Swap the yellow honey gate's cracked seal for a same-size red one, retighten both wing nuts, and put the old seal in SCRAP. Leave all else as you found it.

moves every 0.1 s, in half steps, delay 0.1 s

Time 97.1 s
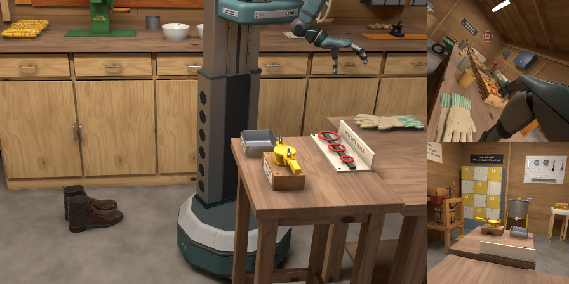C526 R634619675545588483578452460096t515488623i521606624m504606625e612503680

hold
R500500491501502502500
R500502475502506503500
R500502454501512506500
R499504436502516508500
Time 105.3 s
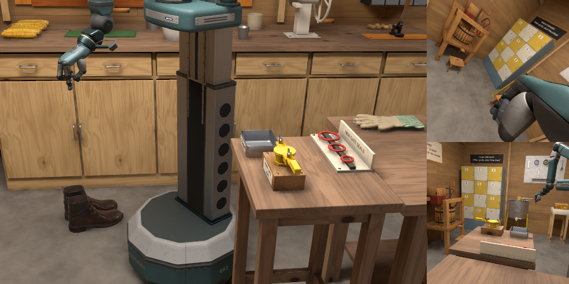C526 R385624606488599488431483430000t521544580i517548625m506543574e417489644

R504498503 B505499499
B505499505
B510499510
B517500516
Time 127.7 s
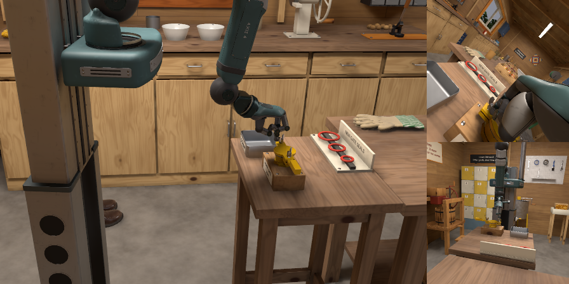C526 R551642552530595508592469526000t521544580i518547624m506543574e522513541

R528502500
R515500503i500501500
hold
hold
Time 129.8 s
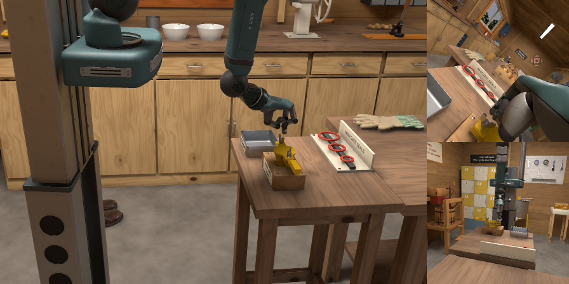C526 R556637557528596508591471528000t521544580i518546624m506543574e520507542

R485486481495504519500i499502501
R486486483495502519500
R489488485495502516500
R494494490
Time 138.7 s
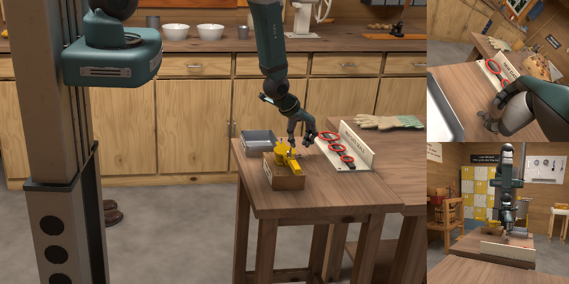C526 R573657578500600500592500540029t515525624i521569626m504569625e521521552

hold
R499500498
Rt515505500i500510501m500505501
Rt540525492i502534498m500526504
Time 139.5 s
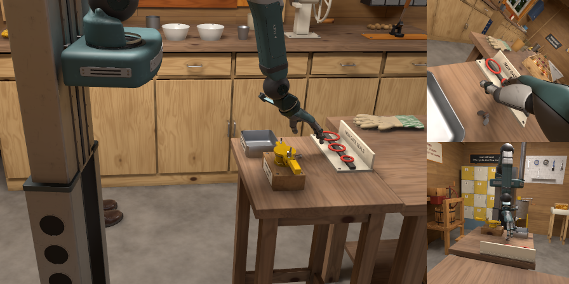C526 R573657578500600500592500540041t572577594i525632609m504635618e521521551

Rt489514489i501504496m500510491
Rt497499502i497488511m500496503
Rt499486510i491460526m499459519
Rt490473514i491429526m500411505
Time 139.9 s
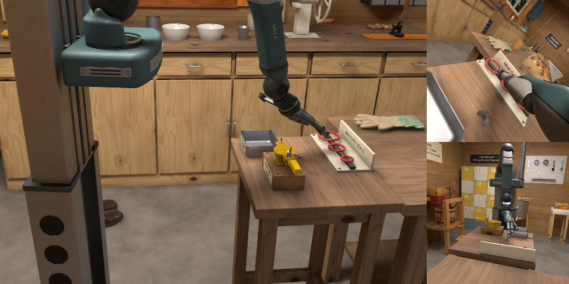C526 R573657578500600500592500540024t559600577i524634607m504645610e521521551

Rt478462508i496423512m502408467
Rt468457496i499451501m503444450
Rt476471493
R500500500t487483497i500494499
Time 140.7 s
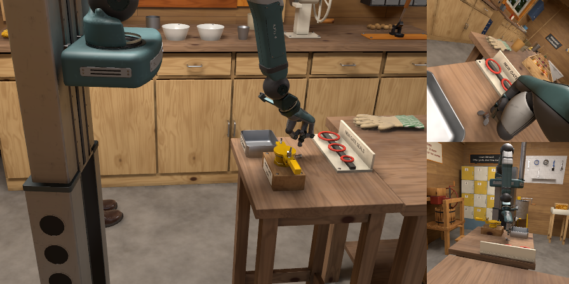C526 R573657578501600500592500540000t522545581i517550625m506544574e521521551

R499506494506500485500
R501506493507500484500
R499504494507502487500
R500504496i500501500
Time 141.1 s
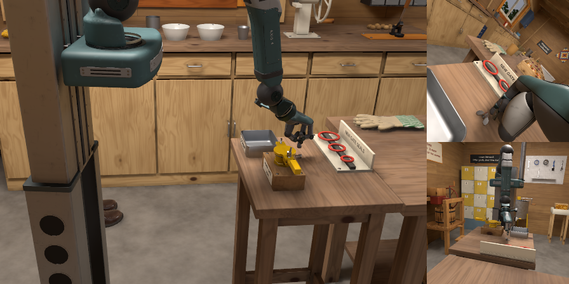C526 R573658577510599504592489539000t521544580i517547624m506543574e522523551

R499514498501500497500
R499526498
R500524500
R500516500i500502501
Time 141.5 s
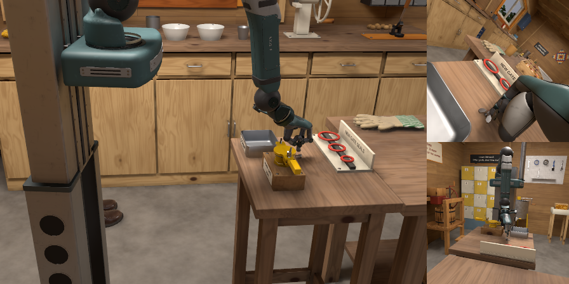C526 R573662576512599505591487538000t521544580i518546624m506543574e522527551

R500508500
R502506499
R503504498
R506502499
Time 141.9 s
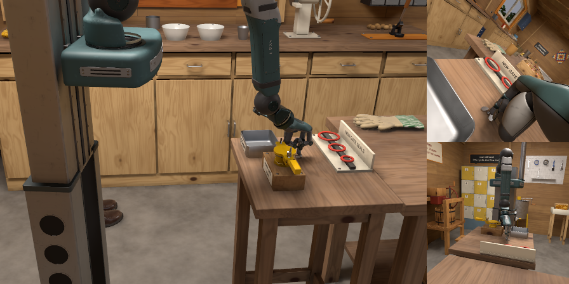C526 R573663576513599505591486538000t521544580i518547624m506543574e523529551

R508500498i499502500
R508500498500502500500
R508502498
R508502498i500502501
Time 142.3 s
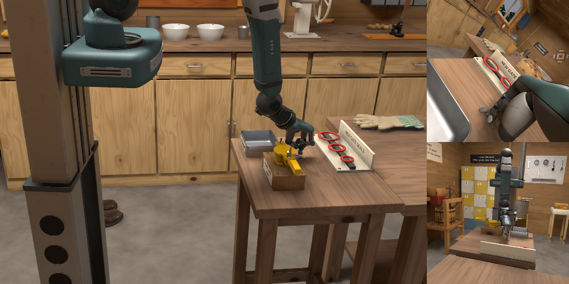C526 R575664576512599505592487538000t521544580i518546624m506543574e523530551

R508502498
R508504498
R508504498
R508504498i499502500
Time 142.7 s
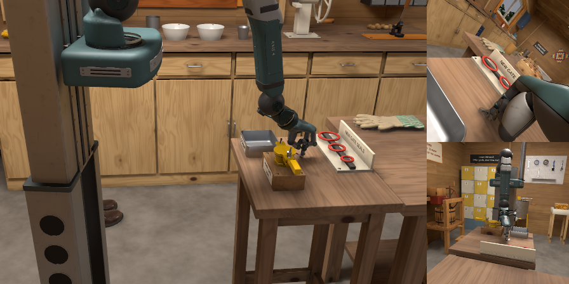C526 R576664576513599505592486537000t521544580i518547624m506543574e523530550

R511506499502502499500
R513506499
R512502498i499503501
R512496498
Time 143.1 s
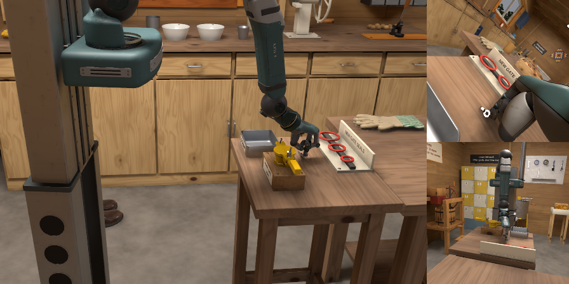C526 R579665576513599505592486536000t521544580i517547624m506543574e524532550

R511486499500500500500
R504474500i499500500
R500460500i500499500
R500452500
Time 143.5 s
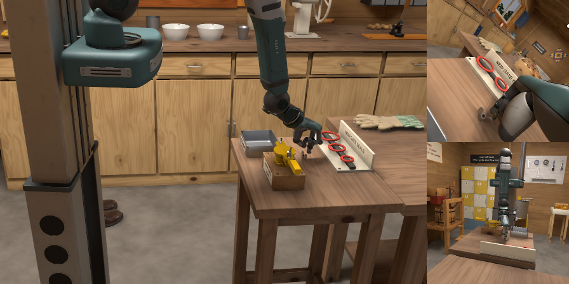C526 R580661575513599505592486536000t521544580i517549625m506543574e524530549

R500468500
R499488498
hold
hold
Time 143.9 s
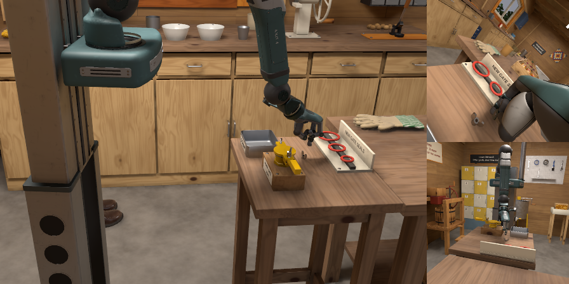C526 R580655575513599505592486536000t521544580i517548625m506543574e523523549

R497488495500502500500
R492474486
R484462468500504500500
R474458453500508500500
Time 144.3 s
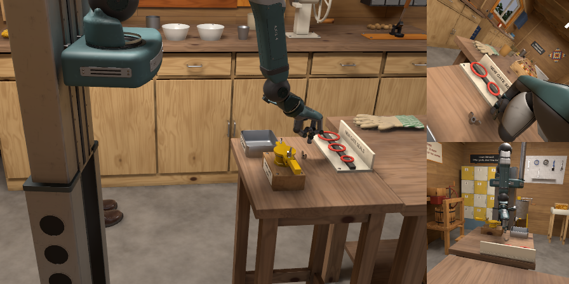C526 R579652573513599505593486535000t521544580i517548625m506543574e522520548

R464454435499510503500
R457452423499512503500
R453454416498514501500
R451458413500516500500
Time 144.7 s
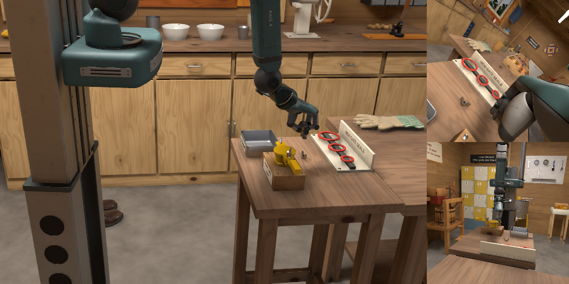C526 R571642559513599504595487527000t521544580i517548625m506543574e521509542

R450464411499516503500
R450468411499518503500
R453474416498518501500
R458484425498516501500
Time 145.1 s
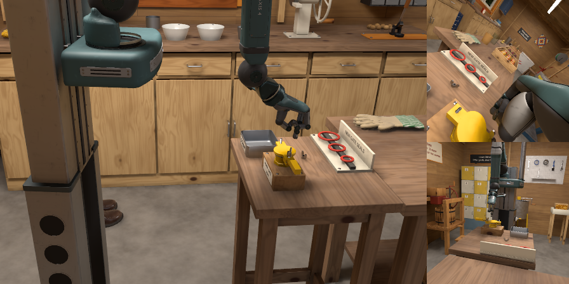C526 R560634541513599502598487515000t521544580i517548625m506543574e518498532

R470496441498514501500
R478506457498510501500
R489508476
hold
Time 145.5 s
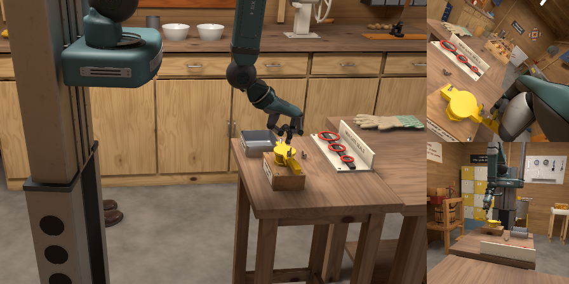C526 R554633530512599501599488507000t521544580i517548625m506543574e518496524

hold
hold
Rt500500502i500503501m500500501
Rt499498518i499517504m500501512
Rt497481538i500537504m499514535
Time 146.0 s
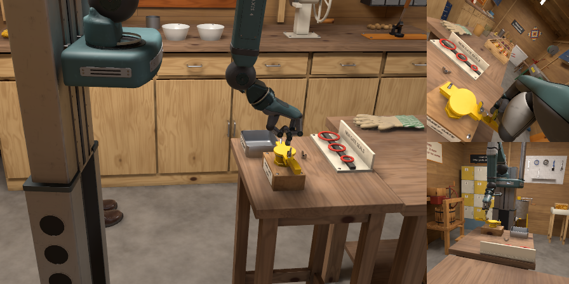C526 R554633529512599500599488507000t521544582i517550625m506543575e518496523

Rt496458540i502548499m498537546
Rt496449523i505539496m499557535
Rm500546515
Rt499481497m500528501
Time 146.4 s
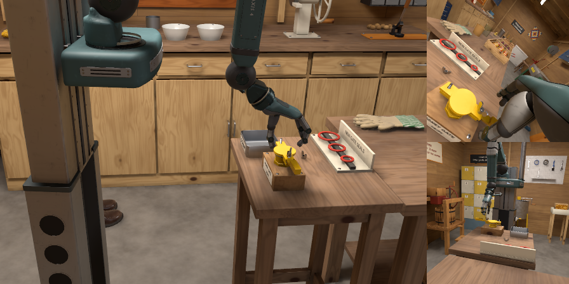C526 R554633529512599500599488507080t516500625i520601626m504589626e518496523

hold
hold
Rm500501500
Rt500499500
Rt500502501i500499500m500498500
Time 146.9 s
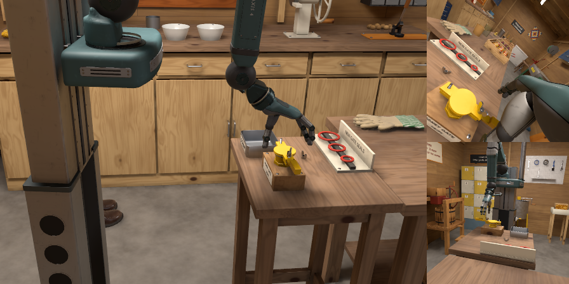C526 R554633530512599500599488507096t515488623i521605624m504606625e518496523

R501502502501500502500t500519502i500485501m500487500
R506504506499500507500t500517501i500485501
R512510514500498512500t500513500i500487500m500487500
R518516520498496517500t500511500i500489500m500488500
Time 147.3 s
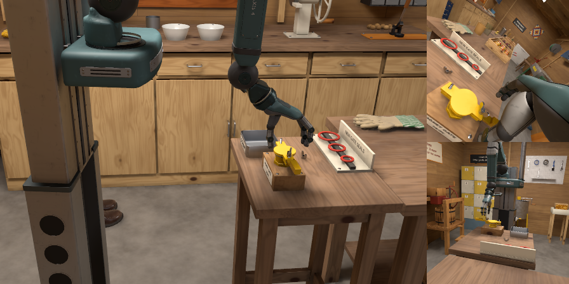C526 R554634530509600501599491507074t515504624i521591625m504594625e518496524

R516526516499496514500t500514500i500488500m500488500
R509534509498498508500t500514500i500488500m500488500
R505532504i500490500m500488500
R501522502500500500500t500502500i500495500m500495500
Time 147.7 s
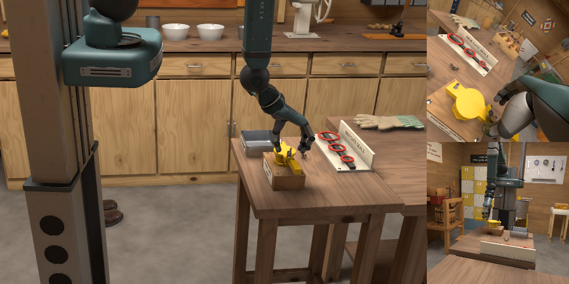C526 R557640533500600500600500510044t515518624i521577625m504579625e519499526

R498510501500500500500t500502500i500497500m500495500
Rt500501500i500498500m500499500
Rt500506499i500495499m500498500
Rt500502500i500498500
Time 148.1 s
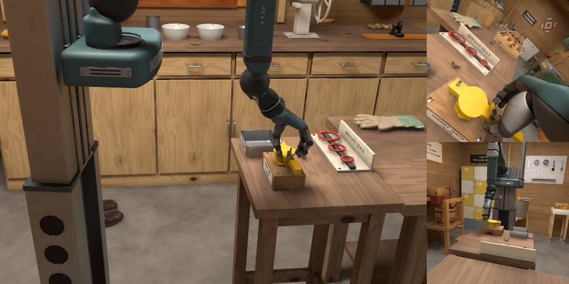C526 R557642533500600500600500510037t515521624i521572625m504574625e521502526

Rt500500501
Rt500503500i500496500m500495500
Rt500505500i500495500
Rt500506500i500495500m500495500
Rt500504500i500496500m500495500
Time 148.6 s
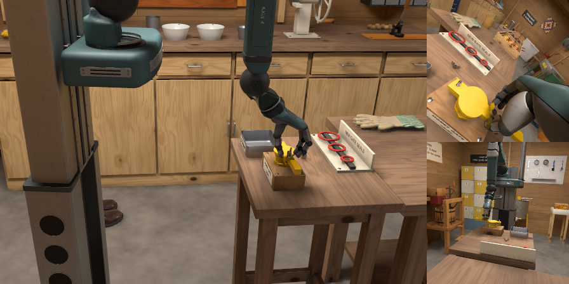C526 R557642533500600500600500510027t515525624i521567625m504569625e521502526

Rt500504500i500495500m500495500
Rt500504500i500495500m500495500
Rt500504500i500495500m500495500
Rt500505500i500495500m500495500
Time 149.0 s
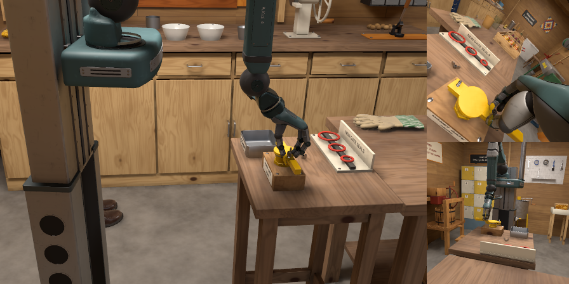C526 R557642533500600500600500510016t515531625i521561625m504563625e521502526

Rt500505500i500495500m500495500
Rt500505500i500499500m500495500
Rt500500499m500495500
Ri500500499m500495500
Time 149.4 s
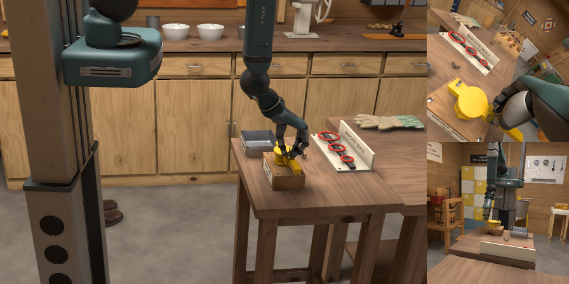C526 R557642533500600500600500510008t515534625i521558626m504557625e521502526

Rt500506498i500495498m500500499
Rt500512498i500492498m500500499
R500500500t501512497i499492498m500499498
hold
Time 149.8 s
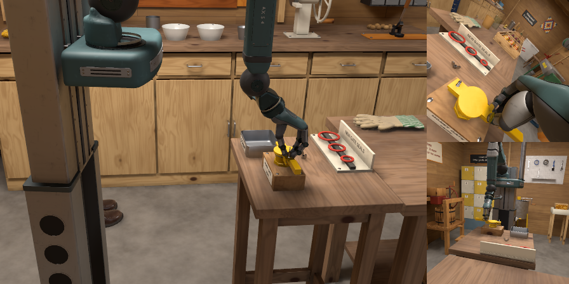C526 R557642533500600500600500510006t515535624i522557625m504556625e521502526

R502498499i499492497m500497498
R500494500m500497499
R500488500
R500484500t502511497
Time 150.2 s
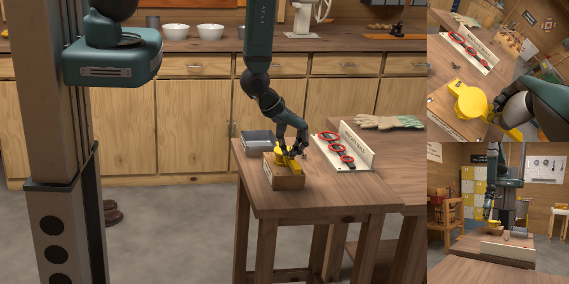C526 R557642533500600500600500510006t515536624i521557626m504556625e520501526

R500480500i499491497
R500476500
R500480500t502512497
R500490500t502512496
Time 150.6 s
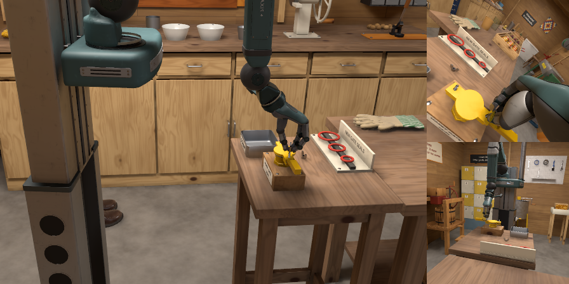C526 R557638533500600500600500510006t515536625i521557626m504556625e518497526

hold
Rt502512496i500490497
Ri500490496m500496498
R509498500t502513496i499489496
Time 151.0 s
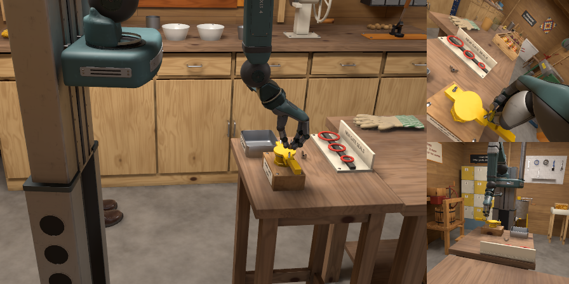C526 R557636533500600500600500510005t515536624i521558626m504556625e518496526

R523494501
R542500502
R558512502
R575526504
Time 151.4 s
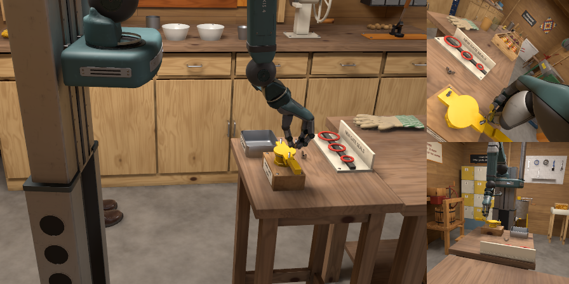C526 R561636534500600500600500510005t515536624i521557626m504555625e518497526

R590536505500502500500
R597544505
R599548504
R596552504
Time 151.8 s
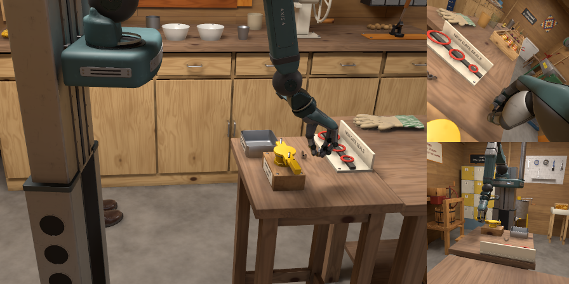C526 R580644535499600500600501509005t515536624i521557626m504555625e523507526

R594552505
R589554503
R580554503501502497500
R558550502
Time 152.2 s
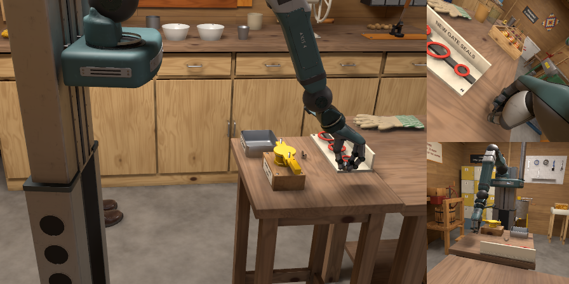C526 R600655535499600500600501509005t515536624i521557626m504555625e528525526

R535546501
R516538500
R506524499
R502512499
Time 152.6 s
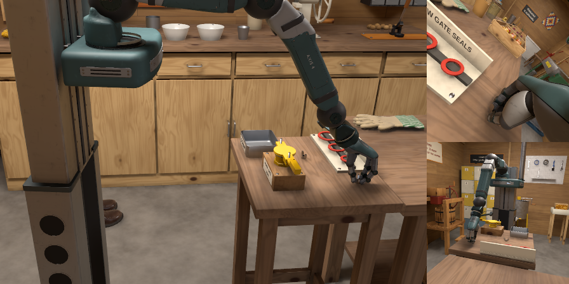C526 R609665536500600500600500508005t515536624i521557626m504555625e530540526

hold
hold
Rt501510497i500492497m501498499
Rt500503499i500498499m500499500
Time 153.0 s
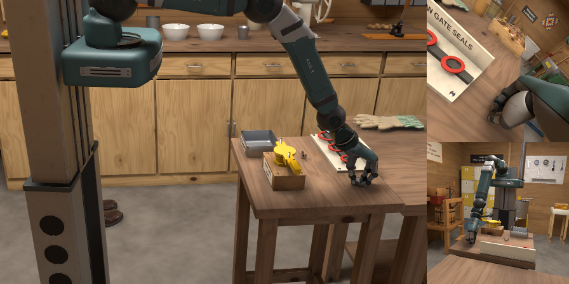C526 R609666536500600500600500508005t515536625i521557626m504555625e530542526

Rt500499500i500501500m500501500
R499500498t500496500i499503500m500503500
Rt500495500i499506500m500506500
Rt500482499i500518499m500519500
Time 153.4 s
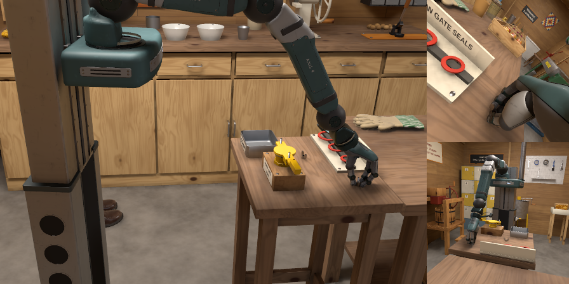C526 R609666536500600500600500508010t515533625i521559626m504558625e530542526

R500500500t500480499i500521499
Rt501484499m500511500
Rt500496500i500503500
Rt500503500i501497500
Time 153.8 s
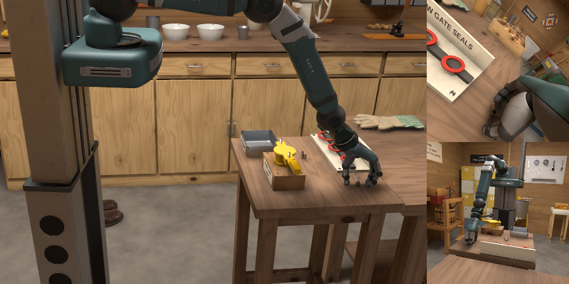C526 R609666536500600500600500508048t515514624i521580625m504575625e530542526

Ri501496500
R500498500
R500496500
R500490500
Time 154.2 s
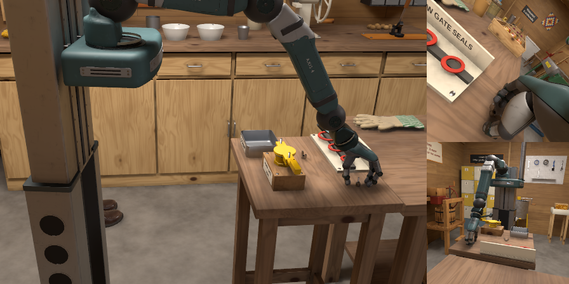C526 R609666536500600500600500508042t515518624i521576625m504575625e530542526

R500484500
R500474500
R496466500
R481458499
